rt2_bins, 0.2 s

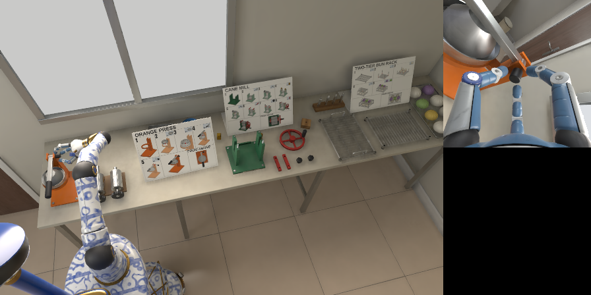R 668 184 209, 7 95 -31, 91 7 41, 38, tips 0 -27 147, 23 13 146, -24 14 147. Base. Camera -442 -359 1621, 54 -15 -83, -27 -96 0

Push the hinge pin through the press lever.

0 127 109 131 128 128 128 186 128 128 128 128 128 128 128 128 128 128 128 128
